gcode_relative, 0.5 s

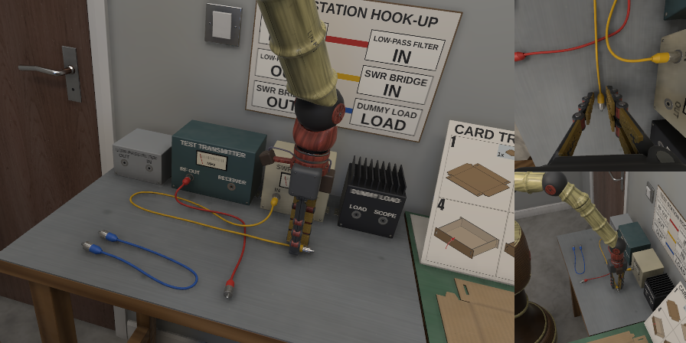R 645 -282 27, 0 -2 -100, 100 8 0, 25. Camera 21 -377 495, 85 27 -46, 35 -93 11

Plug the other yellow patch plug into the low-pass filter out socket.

G91 G1 X-0.8 Y0.0 Z-1.8 A0.0 B0.0 C-0.5 S0.4
